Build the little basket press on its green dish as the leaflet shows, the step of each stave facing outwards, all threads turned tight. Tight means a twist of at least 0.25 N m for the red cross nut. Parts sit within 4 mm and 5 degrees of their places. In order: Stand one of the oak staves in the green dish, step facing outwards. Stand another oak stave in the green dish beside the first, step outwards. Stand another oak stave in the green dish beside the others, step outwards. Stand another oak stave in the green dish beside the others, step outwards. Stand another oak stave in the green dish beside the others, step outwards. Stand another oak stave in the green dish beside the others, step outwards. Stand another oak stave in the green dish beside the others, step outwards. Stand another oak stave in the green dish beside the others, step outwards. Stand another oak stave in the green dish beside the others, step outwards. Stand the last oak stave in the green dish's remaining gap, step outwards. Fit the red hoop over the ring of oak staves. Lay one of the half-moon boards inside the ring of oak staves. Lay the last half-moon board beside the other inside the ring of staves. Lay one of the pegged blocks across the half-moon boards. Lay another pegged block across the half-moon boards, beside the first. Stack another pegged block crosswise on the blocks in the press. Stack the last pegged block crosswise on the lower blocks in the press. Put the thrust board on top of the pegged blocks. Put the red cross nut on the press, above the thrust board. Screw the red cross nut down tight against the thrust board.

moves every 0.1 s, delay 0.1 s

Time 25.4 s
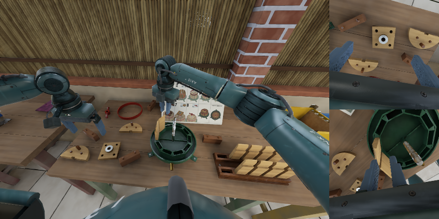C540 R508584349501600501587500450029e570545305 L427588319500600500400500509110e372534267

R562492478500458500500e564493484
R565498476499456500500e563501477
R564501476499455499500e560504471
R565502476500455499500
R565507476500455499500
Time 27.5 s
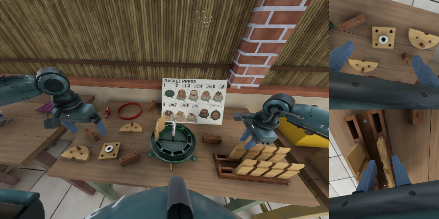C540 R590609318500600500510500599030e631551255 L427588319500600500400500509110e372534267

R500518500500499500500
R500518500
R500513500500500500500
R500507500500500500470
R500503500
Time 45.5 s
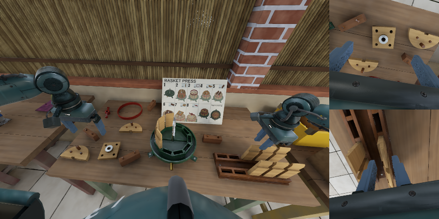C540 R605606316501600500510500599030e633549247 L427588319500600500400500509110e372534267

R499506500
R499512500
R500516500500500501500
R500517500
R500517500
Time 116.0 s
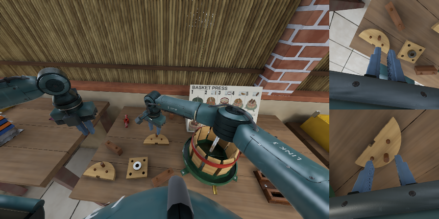C540 R489623349500600500419500558040e548559303 L426589319500600500597500525014e372537267

R502506506500501499500
R503511506
R503516505
R502518504
R502517503
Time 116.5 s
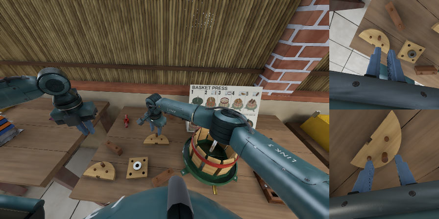C540 R490629352501600500419500559040e545562302 L426589319500600500597500525014e372537267

R502513502
R501508501
R500503501
R500501501500500500460
R500500500
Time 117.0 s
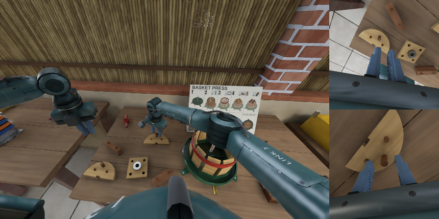C540 R491633353501600500419500559036e543563301 L426589319500600500597500525014e372537267

hold
hold
hold
hold
R500499500 L500500500500499500527
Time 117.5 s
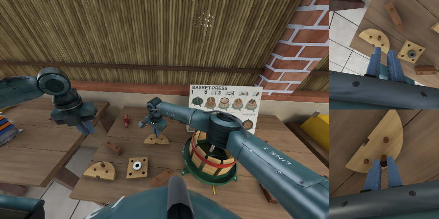C540 R491633352501600500419500559013e543563301 L426589319500600500597500525014e372537267

R500495500 L500500499500495500500
R500488500 L500500498500489500500
R501477501 L500500496500479500500
R503468501 L500502493500470500500
R511460504 L499508492500461500500
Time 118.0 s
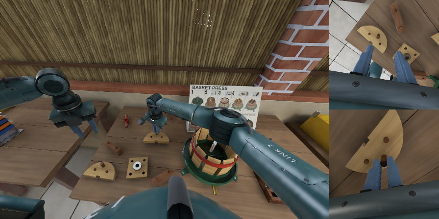C540 R492624353501600500419500559013e547559303 L427589317500600500584500554041e372538266

R521457507 L499514491500456500500
R535456511500501500500 L499522491500454500500e498502492
R546456512500502500500 L499529491500453501500
R552456508 L500532490500453501500
R553457503499501500500 L500534490500453500500
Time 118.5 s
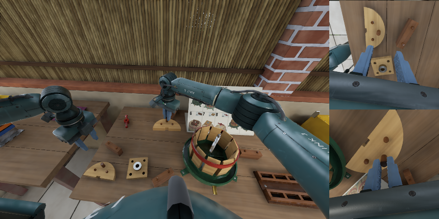C540 R512601357500600501420500560013e566547305 L426603312500600500514500599041e370541262

R552460497499502500500 L499535490500453500500
R550465491500502499500 L499535491500454500500
R547476484500502499500 L499531492500458500500
R545486478 L499526493500464500500
R543495471499502500500 L500518495500475500500
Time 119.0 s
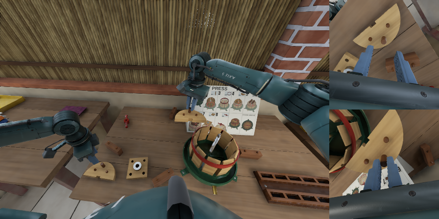C540 R538585350500600501422500563013e592540299 L426621307500600500438500578041e370544262

R541501466 L500511497500485500500
R536505463499501500500 L500505499501492500500
R529506463499502500500
R520505471 L500500499500500500500
R511503482
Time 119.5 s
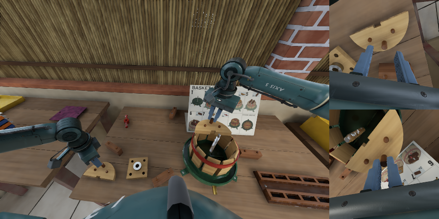C540 R556586332500600501424500565013e612542284 L425624306500600500427500568041e370545262

R505502491
hold
hold
hold
hold
R500504500
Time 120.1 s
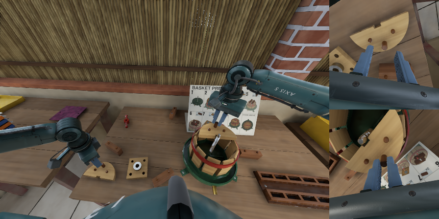C540 R558587330500600500424500565013e614542282 L426624306500600500427500568041e370545262

R500508500499500500500
R500514499
R499520500
R500526500
R500529500
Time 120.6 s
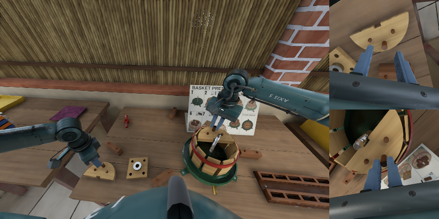C540 R557596330501600499424501565013e614546282 L426624306500600500427500568041e370545262

R500531499
R500530500
R500527500
R500523500
R499516500
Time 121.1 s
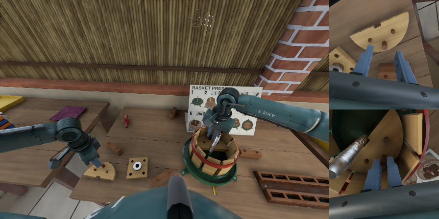C540 R558612330501600499424501565013e614553282 L426624306500600500427500568041e370545262

R500509499
R500504499
hold
hold
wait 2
R499499500501500500500
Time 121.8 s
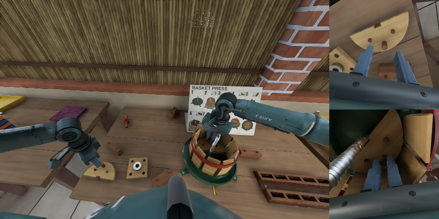C540 R558614329501600499424501565013e614554281 L426624306500600500427500568041e370545262

R498500500
R499503500501500499500
R500505499
R500505499
R500504500
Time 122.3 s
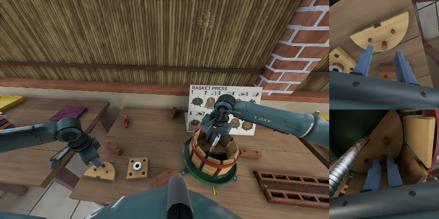C540 R557616329502600501424501565013e614555281 L426624306500600500427500568041e370545262

R500504500
R500505500
R500505500
R500504500
R500504500
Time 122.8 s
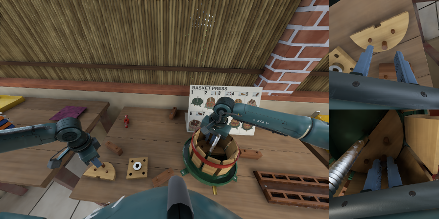C540 R557619329501600501424501565013e613556281 L426624306500600500427500568041e370545262

R500505500
R500505500
R500503500
hold
R500500500
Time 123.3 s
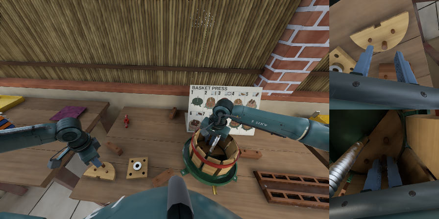C540 R557621329501600501424501565013e613557281 L426624306500600500427500568041e370545262

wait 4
R500500500500500500513
hold
hold
hold
R500497500 L499502501
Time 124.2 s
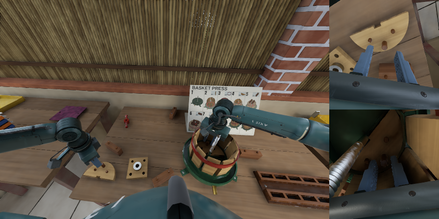C540 R557621329501600501424501565026e613557281 L426624306500600500427500568041e370545262

R500491500 L498504501
R500480500 L499509501
R500467500 L502515503e503501511
R501459500500500500524 L503518504e505501514
R501456501 L503518504
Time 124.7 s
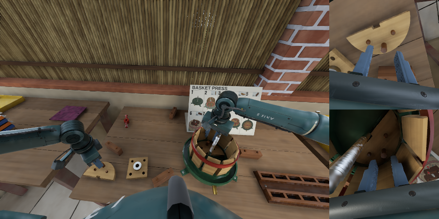C540 R557607329501600501424500565028e614551281 L426629308500600500427500568041e371545265

R506461503500503500500 L502516501
R516472506499508500500 L501511501
R531484509499515500500 L501506500
R546496511500522500500
R557507508500528500500 L500500500500500500460
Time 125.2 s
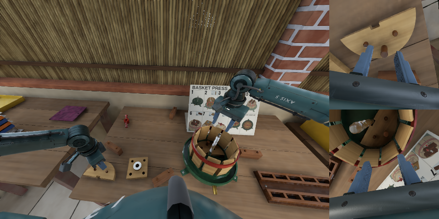C540 R570594333501600500440501580050e619546277 L426635308500600500427500568041e373546268

R562518503500532500500
R564530495500533500500
R563542486500532500500
R556546481500529500500 L500500500
R545545480500524500500
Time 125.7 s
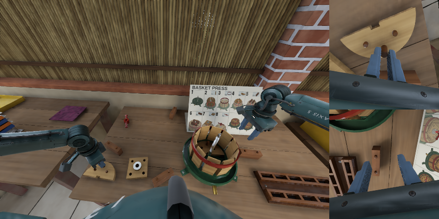C540 R604612328500600499496501600050e629550259 L426635308500600500427500569013e372546268

R530536484501516500500
R515524490501509500500
R506513495 L500498500
R502505499 L500493500
L505484500500504500500
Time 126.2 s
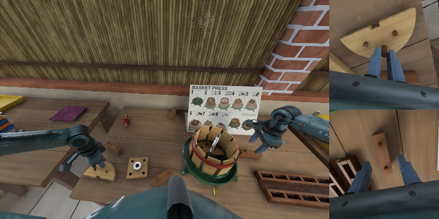C540 R613624323500600500513500599050e631553253 L426633308500600500427500568013e372546267

L513474499500509500500
L525465499500517500500
L537460499500526500500
L546457499500532500500e517487536
L551457498499536500500e525481543
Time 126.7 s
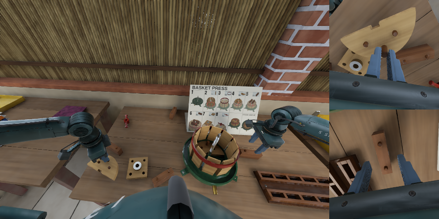C540 R612624324500600500513500599050e631553253 L442615308500600500458500591013e376542276

L553457498500537500500
L553458497500537500500
L553457497500538500500
L553458498500537500500
L554458499500537500500e549474532
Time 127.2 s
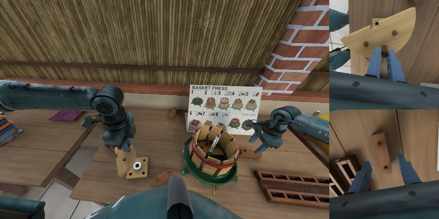C540 R612624324500600500513500599050e631553253 L472591306500600500529500596013e398530300

Re500497501 L554459499500538500500e551474526
L554463498500538500500e552480522
L553471498500537500500e553486518
L553483498500537499500e553494515
L554492498499537499500e553499512
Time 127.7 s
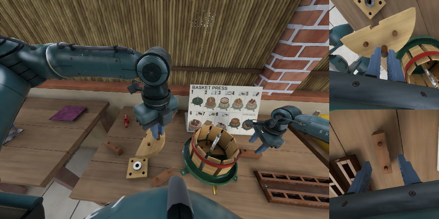C540 R612623324500600500513500599050e631552253 L502573305499600500585500553013e427520312

L554497498500538499500e554502508
L553500499500538499500e553504504
L554500499500538499500
L554500498501537499500
L552501498501537499500
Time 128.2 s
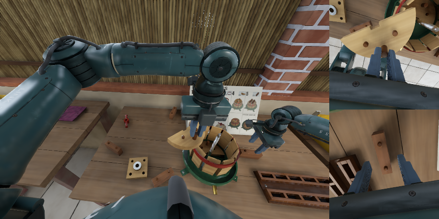C540 R612623324500600500513500599050e631552253 L531572304500600500599500484013e457522313

L551502499500536500500
L545506500500531500500e542506487
L534514500501524499500e531506489
L521521501501515499500
L509528502500507499500
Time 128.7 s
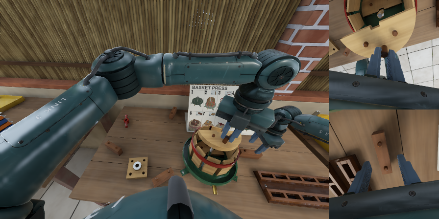C540 R612623324500600500513500599050e631552253 L553577303500600500578500437013e478527308

L502526502
L500519501
L500510501
L500504501501500500500
hold
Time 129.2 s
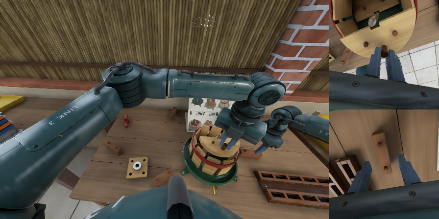C540 R612623324500600500513500599050e631552253 L553586304500600500576500435013e478532308

hold
hold
L500502501
L500505501
L500512501499500500500
L500519501
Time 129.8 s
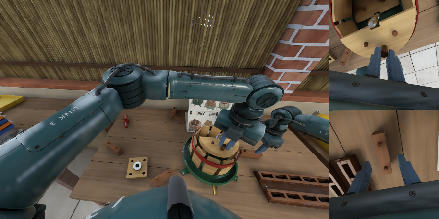C540 R612623324500600500513500599050e631552253 L553589304500600500576500435013e478533309

L500526500
L500530500e502512500
L500531500
L500531500
L500528500
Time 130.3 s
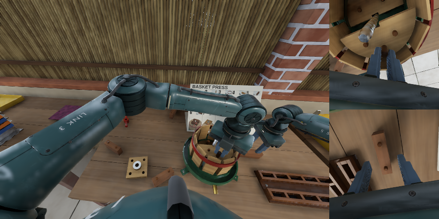C540 R612622324500600500513500599050e631551253 L553604304500600500576500435013e479540309

L500524500
L500516500
L500509499
hold
L500500500
